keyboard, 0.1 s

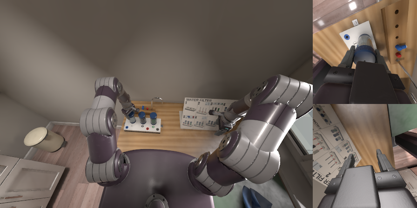R 389 658 287, 0 100 0, -28 0 -96, 68. L -214 797 467, 0 100 0, 58 -1 81, 58. Base. Camera 938, 0 81 59, 100 0 0

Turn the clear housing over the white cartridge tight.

L> e11 x10
